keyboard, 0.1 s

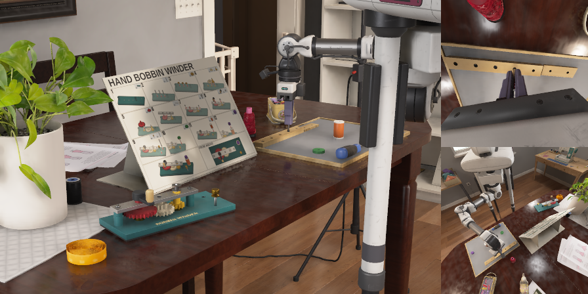R 199 527 2141, -1 100 0, 33 0 94, 5. Base. Camera 583, 0 27 96, 100 1 0

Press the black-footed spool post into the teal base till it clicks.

> a5 r13 s12 x5
